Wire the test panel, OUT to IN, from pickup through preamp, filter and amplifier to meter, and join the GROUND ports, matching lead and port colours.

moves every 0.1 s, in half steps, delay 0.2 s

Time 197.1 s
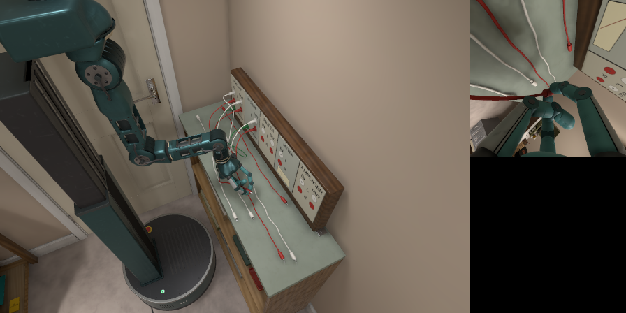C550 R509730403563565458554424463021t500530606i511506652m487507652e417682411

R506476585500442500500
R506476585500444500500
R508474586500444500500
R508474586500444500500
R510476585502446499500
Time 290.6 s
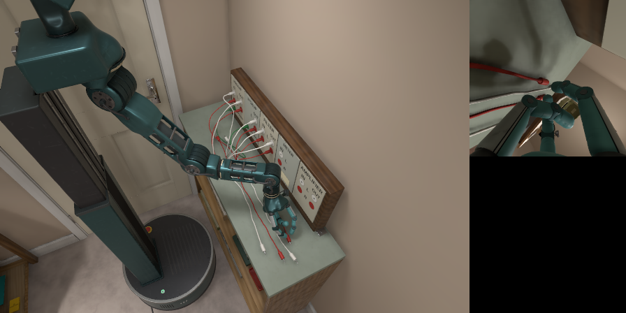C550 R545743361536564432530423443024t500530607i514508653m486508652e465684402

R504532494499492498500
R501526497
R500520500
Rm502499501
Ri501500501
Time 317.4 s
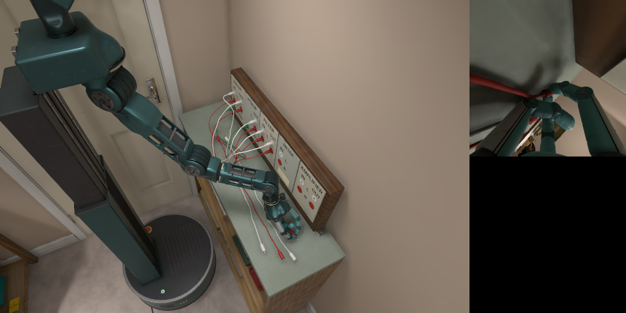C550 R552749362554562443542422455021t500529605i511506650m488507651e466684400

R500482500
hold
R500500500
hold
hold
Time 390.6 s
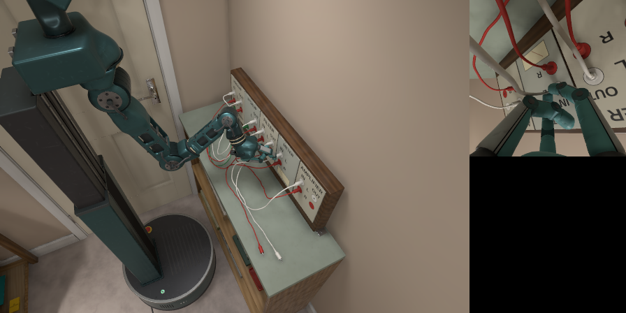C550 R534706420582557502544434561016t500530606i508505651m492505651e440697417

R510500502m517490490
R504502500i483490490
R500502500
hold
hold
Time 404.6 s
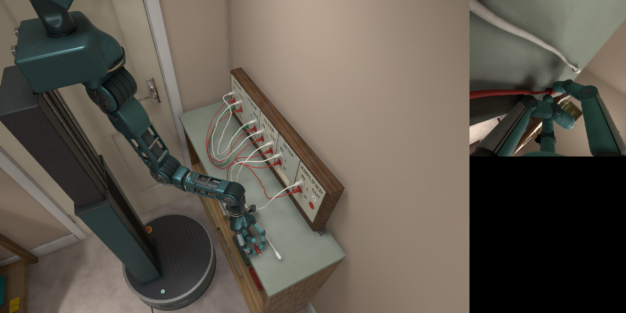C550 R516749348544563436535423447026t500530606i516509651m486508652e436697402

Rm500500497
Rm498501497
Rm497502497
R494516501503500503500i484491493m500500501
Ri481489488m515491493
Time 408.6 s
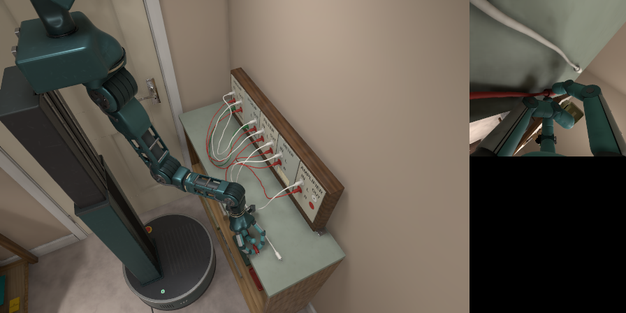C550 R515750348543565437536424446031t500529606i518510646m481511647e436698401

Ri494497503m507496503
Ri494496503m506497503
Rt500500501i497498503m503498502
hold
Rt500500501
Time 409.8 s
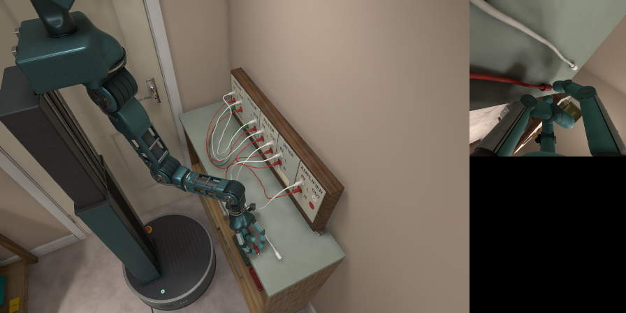C550 R515745348543565437536424446027t500529606i516509653m484509652e436698401

hold
hold
hold
hold
hold
hold
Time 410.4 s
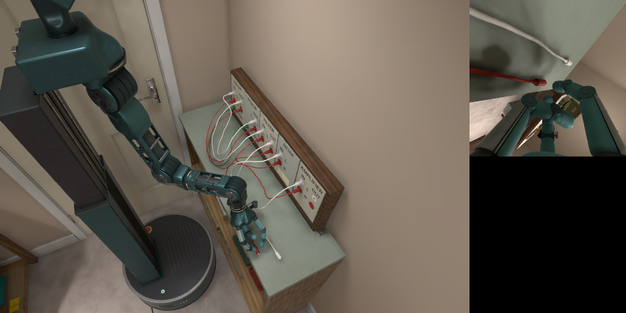C550 R516743349540564435533423445027t500529606i516509653m484509652e437697402

hold
R495518498501494502500
R490532498503488501500
R485532496503490501500
R488518492
R490514493
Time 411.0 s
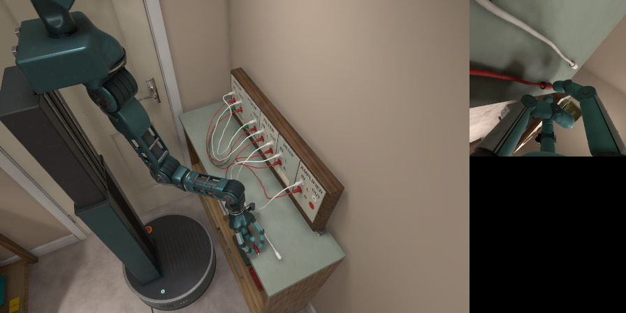C550 R514747348543565438537424446027t500529606i516509653m484509652e435698402

R495516498i499499500
R496520500i497498499
R496522500i494497498
R495518498i490494497
Ri493496498m501500502
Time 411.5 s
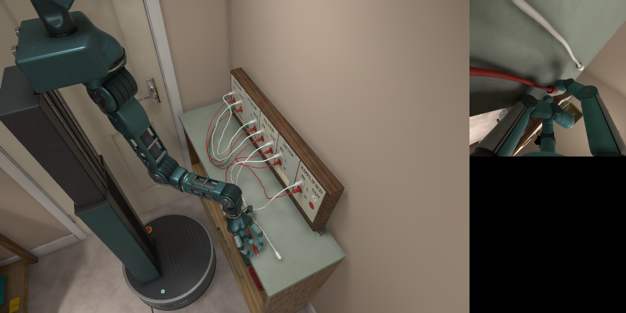C550 R513750347544564437536423447028t500529606i517510653m484509652e434698402

Ri492495497
Ri491495496m501499502
Ri487492497m510494500
Ri480489488m520489488
Ri480489487
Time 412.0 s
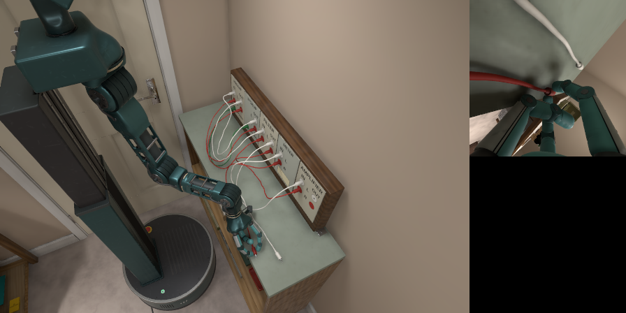C550 R513749347545563437536422448025t500529606i514508653m486508653e434698402

Ri481489488
hold
hold
hold
Rt500500499
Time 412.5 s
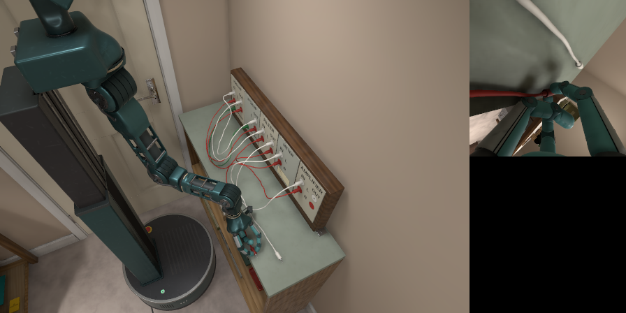C550 R513749347545563437535422448021t500529606i511506651m487507652e434698402

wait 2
R496516502
R496510502t500500501
R496506502
R496500502
R496490502i482490489
R496482502
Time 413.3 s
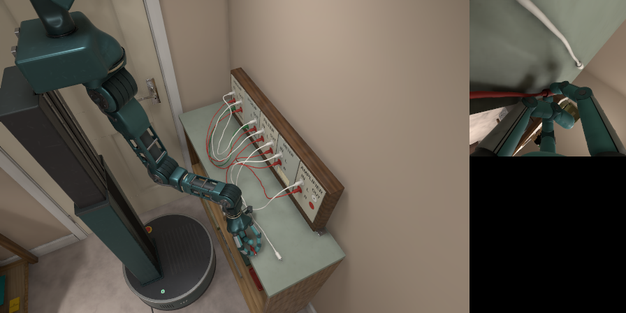C550 R513749347544564437536424447021t500529606i511506651m487507652e434698402

R500484500m518490488
Rt500500499
Rt500500498
R500500500
hold
R501496502
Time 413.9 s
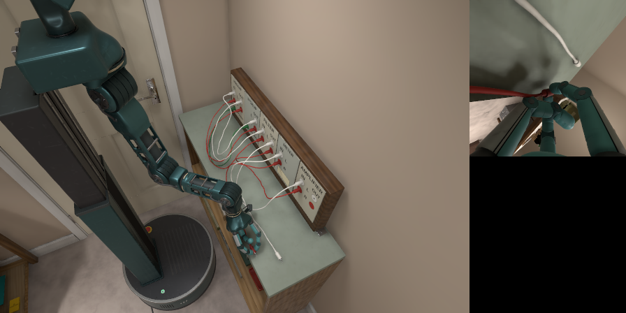C550 R513747347543565438537424446020t500529605i510506651m487507652e434698402

R500480504500496500500
R502462510500492500500
R514450516500478500500
R529450520500464500500
R541456523500452500500
R548464524500446500500
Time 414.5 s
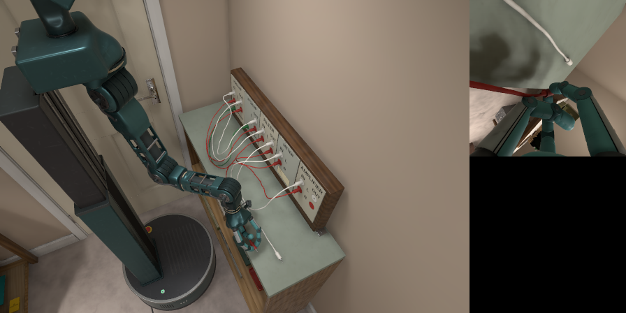C550 R515739350550565443543424451020t500529605i510506651m487507652e435698402

R552468523500442500500
R554468522500442500500
R554468522500442500500
R554468522500442500500
R554470522500442500500
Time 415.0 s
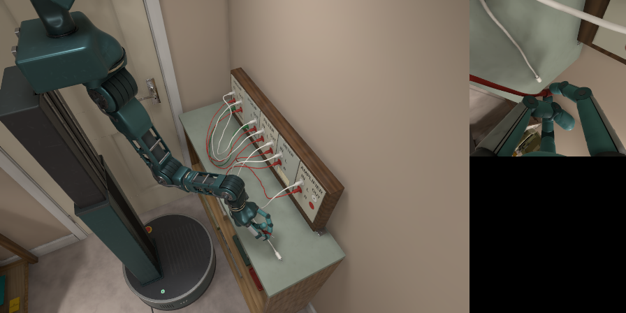C550 R528729357571565473561424476020t500529605i510506651m487507652e442695397

R556468521500442500500
R556468523500442500500
R556468523500442500500
R559474524500448500500
R561480523500456500500
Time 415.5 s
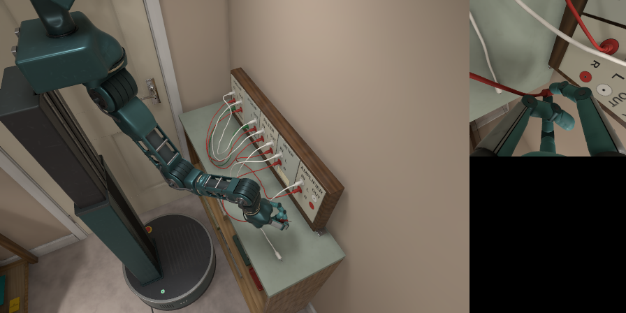C550 R542721363575565512564424510020t500529605i510506651m487507652e456687388

R555490524500472500500
R542500520500486500500
R523504512
hold
hold
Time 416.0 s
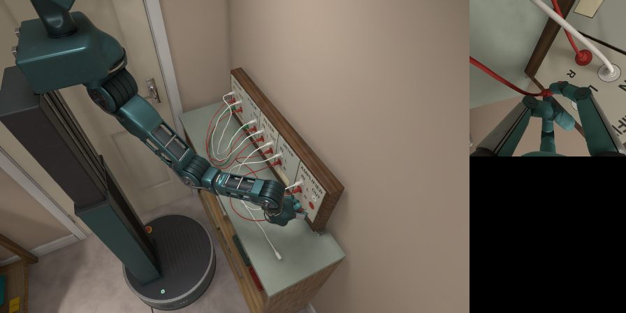C550 R555718369569565532559424526020t500529604i510506651m487507652e467678385

hold
hold
R501500502
hold
hold
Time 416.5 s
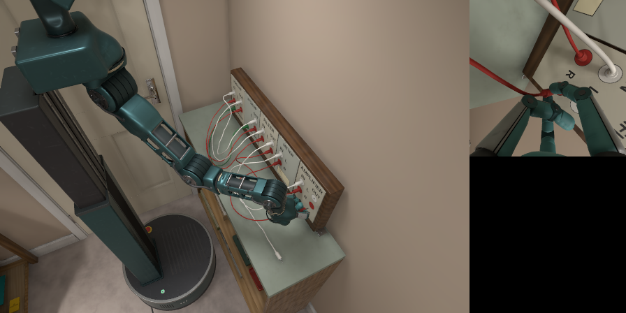C550 R556719370569565532559424527020t500529605i510506651m487507652e468677385

hold
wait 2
R506498504501494497500
R512498508502488495500
R514498507500490496500
R511500506
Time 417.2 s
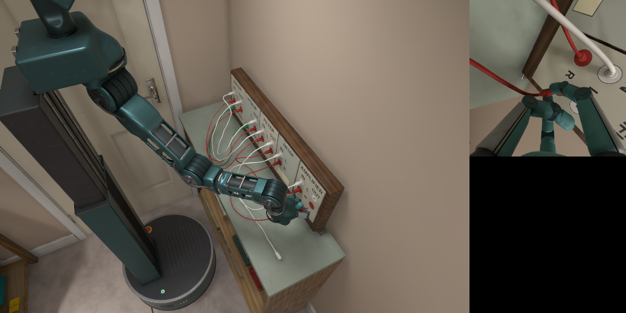C550 R556718370569565533559424527020t500529605i510506651m487507652e468677385

R511500504
R509500505
R508498503
R505500502
hold
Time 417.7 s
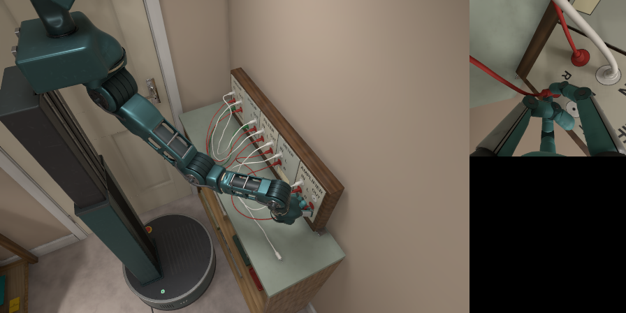C550 R559718372569563536556422530020t500529605i510506651m487507652e470675384

hold
hold
R509500505
R514500507
R515498509
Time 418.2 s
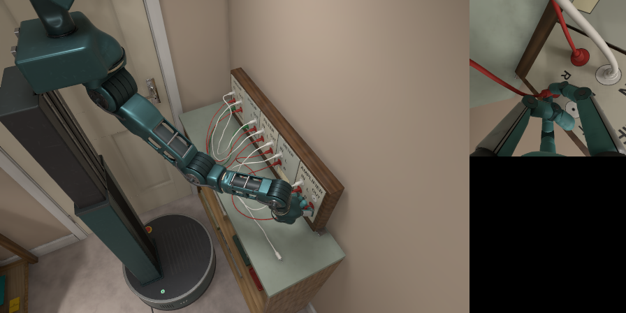C550 R560718372569563536556423530020t500529604i510506651m487507652e471675384

R514500507
hold
hold
R506500504
R503502501
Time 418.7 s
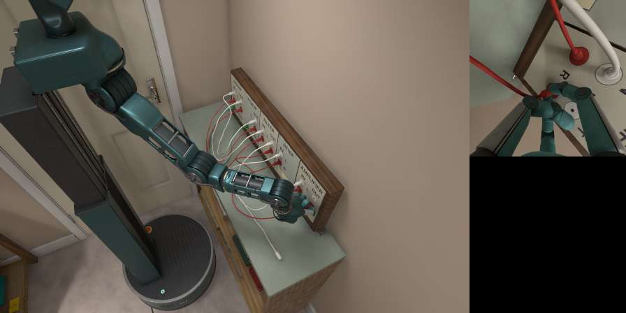C550 R561718372569563536556423530019t500529605i509505650m488507651e472673385

hold
hold
hold
Rt500500502i509505499m492505500
Rm490506499
Ri510505498m491505498
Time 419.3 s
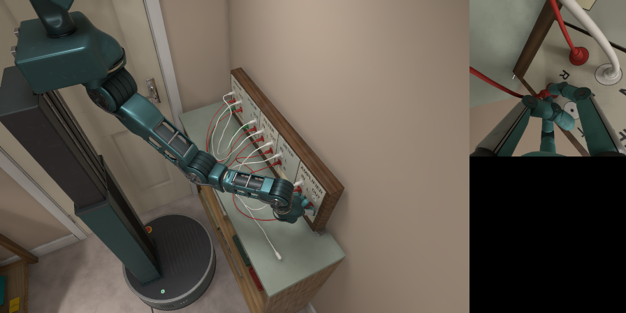C550 R561718372569563536556422530019t500529605i509505650m487507651e472674385

Ri510506500m495503500
Rt500500499i503502502m499501503
Ri500500503m505497503
R500500500t500500499m510494502
Rm510494501
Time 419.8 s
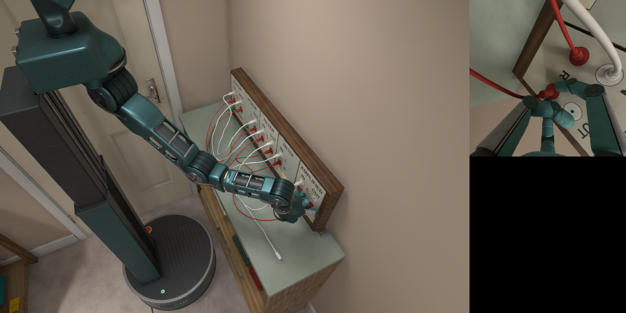C550 R561718372569563536556422530033t500529606i521512650m481511650e472674385

Ri498499500m502499500
Rt500500501m496502499
Rm491505498
Rm491505498
Ri500500501m497502501
